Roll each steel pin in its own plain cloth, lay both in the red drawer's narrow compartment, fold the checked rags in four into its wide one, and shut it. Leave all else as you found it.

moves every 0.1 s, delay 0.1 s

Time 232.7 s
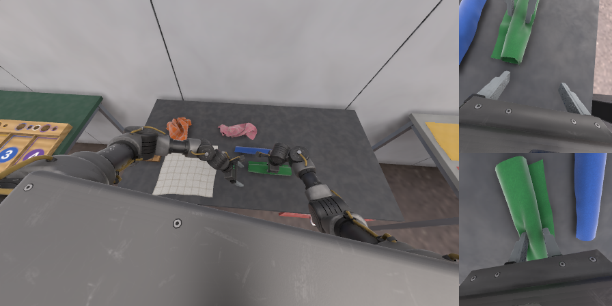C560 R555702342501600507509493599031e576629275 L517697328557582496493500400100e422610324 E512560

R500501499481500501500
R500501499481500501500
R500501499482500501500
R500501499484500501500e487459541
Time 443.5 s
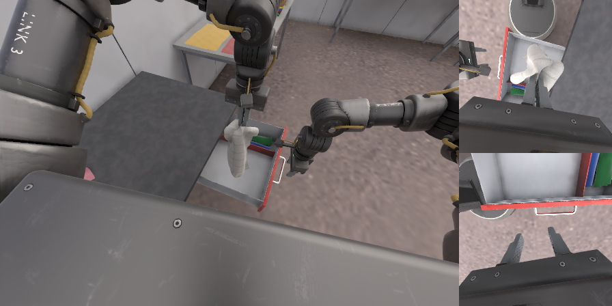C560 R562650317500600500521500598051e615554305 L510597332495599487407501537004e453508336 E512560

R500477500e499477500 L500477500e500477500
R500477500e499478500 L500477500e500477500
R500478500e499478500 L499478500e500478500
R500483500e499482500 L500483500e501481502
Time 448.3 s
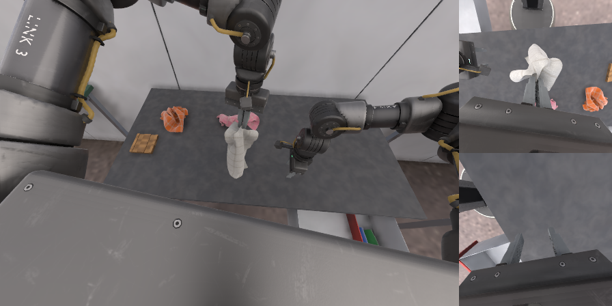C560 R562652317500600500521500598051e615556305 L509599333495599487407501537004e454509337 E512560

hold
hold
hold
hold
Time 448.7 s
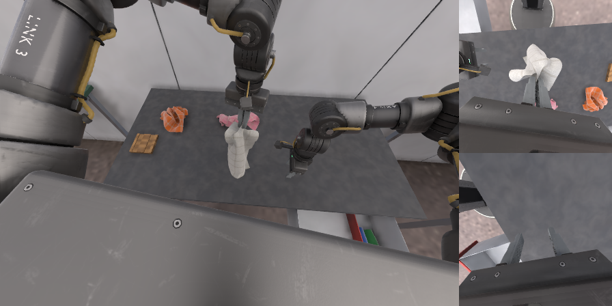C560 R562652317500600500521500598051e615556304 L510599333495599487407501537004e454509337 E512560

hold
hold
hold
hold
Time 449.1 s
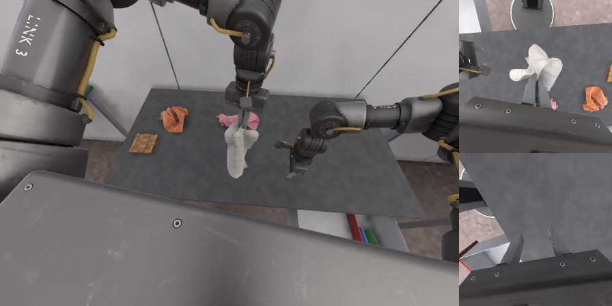C560 R562652317500600500521500598051e615556304 L510599333495599487407501537004e454509337 E512560

hold
hold
hold
hold
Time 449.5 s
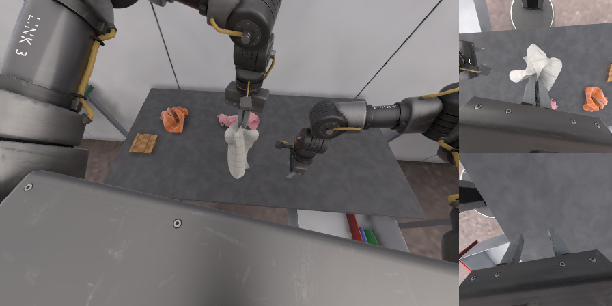C560 R562652317500600500521500598051e615556304 L510599333495599487407501537004e454509337 E512560

hold
hold
hold
L491501485499496500500
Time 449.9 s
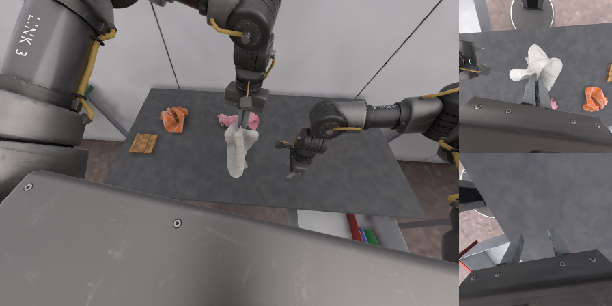C560 R562652317500600500521500598051e615556304 L510599333495599487407501537004e454509337 E512560

L483501471497491501500
L477503462496489501500
L478504462495488501500
L480506462495488501500
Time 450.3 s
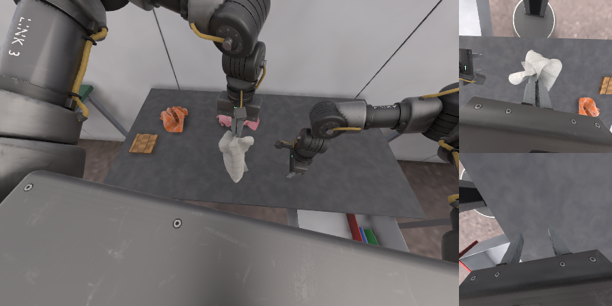C560 R562652317500600500521500598051e615556305 L502600320497598483403501525004e446512339 E512560

L483507463495488501500
L486509465496489501500e489509504
L488510465496489501500
L488514465496493501500
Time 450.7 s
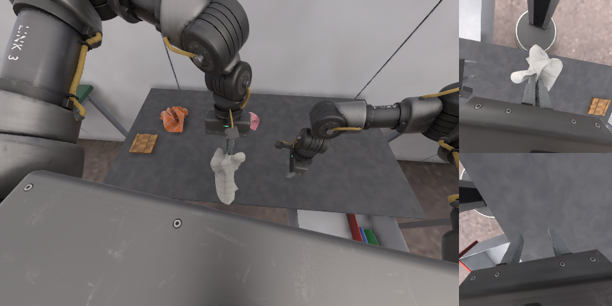C560 R562652317500600500521500598051e615555304 L496603306499597477400501510004e441516341 E512560

L489518464495497501500
L490526464495499501500
L492532464495500500500
L493538466496500500500
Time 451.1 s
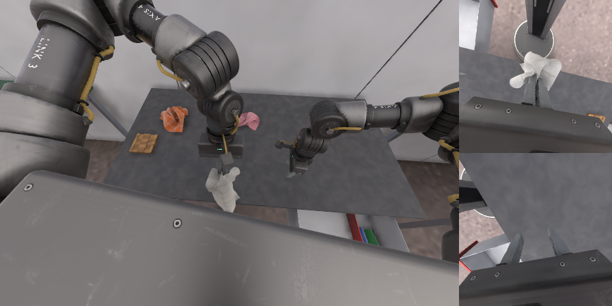C560 R562651317500600500521500598051e615555304 L493613293499596471400501507004e444525344 E512560

L494541469496500500500
L495542473496500500500e518544503
L496541478497500500500
L498541484
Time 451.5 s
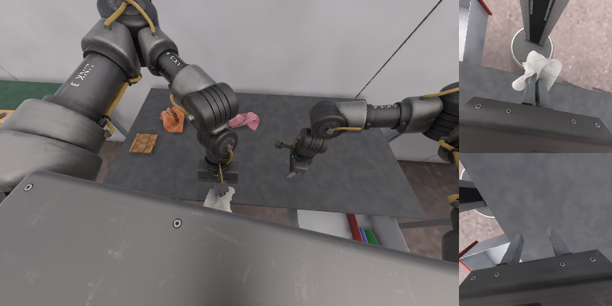C560 R562651317500600500521500598051e615555304 L491629282498594466400501507004e451542346 E512560

L499542488
L499543491502499500500
L499543493
L499543495502500500500
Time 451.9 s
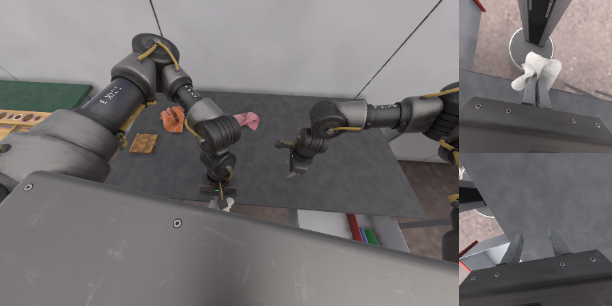C560 R562651317500600500521500598051e615555304 L490645278498594467400500507004e455560345 E512560

L500542497503500500500e504535494
L501541500505500499500e506531492
L503540503507500499500
L504536505508500499500
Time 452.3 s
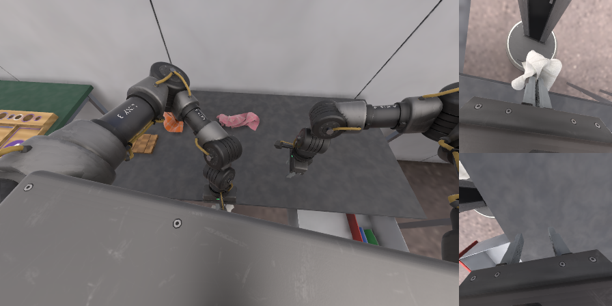C560 R562652317500600500521500598051e615556304 L491662278498596472400501507004e457573342 E512560

L504530507508499499500
L503522509506499500500
L503515511505500500500
L503510514504500500500
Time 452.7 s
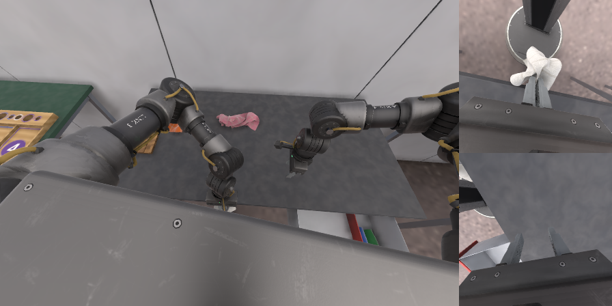C560 R562652317500600500521500598051e615556304 L492672281499598480400500507004e459580339 E512560

L504508516504500499500
L504506519503499499500
L503504519503500500500
L502501514502500500500
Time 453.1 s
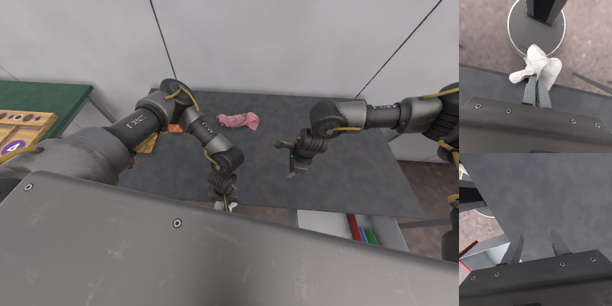C560 R562652317500600500521500598051e615556304 L493675288500599485400501507004e457579340 E512560

L501500506
hold
hold
hold
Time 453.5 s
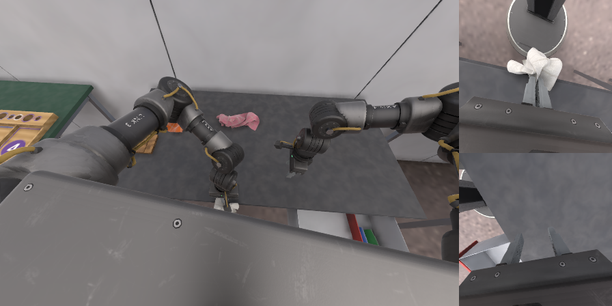C560 R562652317500600500521500598051e615556305 L494675289500599486400501507004e457579340 E512560

hold
hold
hold
hold
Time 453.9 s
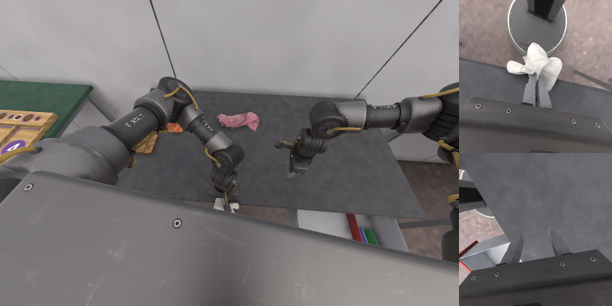C560 R562652317500600500521500598051e615556304 L494675289500599486400501507004e457579340 E512560

hold
hold
hold
hold
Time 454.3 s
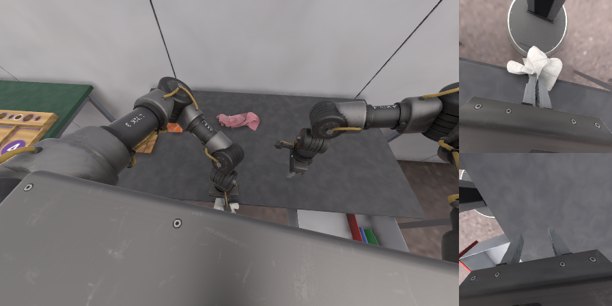C560 R562652317500600500521500598051e615556304 L494675289500599486400501507004e457579340 E512560

hold
hold
hold
hold
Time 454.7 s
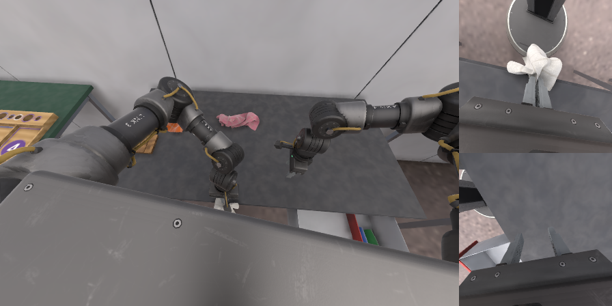C560 R562652317500600500521500598051e615556304 L494675289500599486400501507004e457579340 E512560

hold
hold
hold
hold
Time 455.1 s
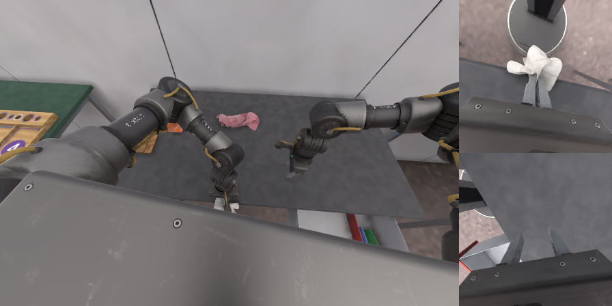C560 R562652317500600500521500598051e615556304 L494675289500599486400501507004e457579340 E512560

hold
hold
hold
hold
